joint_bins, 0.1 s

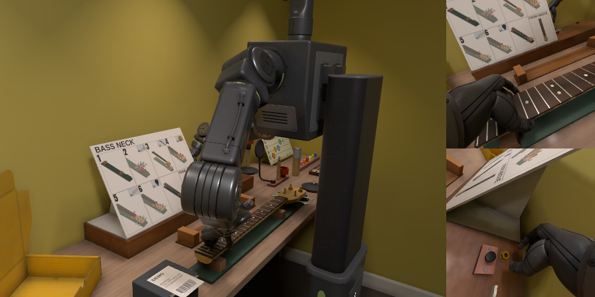R joints 41 18 -26 46 65 -66 -71, 600 -186 52, 0 -1 -100, 40 92 0, 17, tips 12 19 104, 13 60 105, 6 37 62, -8 33 55, -18 32 50. L joints -27 52 -52 121 -42 -37 109, 198 127 4, 2 -44 -90, -100 -5 0, 34, tips 12 -7 104, 12 -70 105, 5 -38 53, -8 -36 47, -18 -35 43. Torso joints 902. Base. Camera -350 892 525, 56 -79 -24, -81 -59 3

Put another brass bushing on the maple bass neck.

128 126 128 123 128 131 125 55 128 128 128 128 128 128 128 128 128 128 128 128 128 128 128 128 128 128 128 128 128 128 61 128 128 128 128 128 128 128 128 128 128 128 128 128 128 128 128 128 128 128
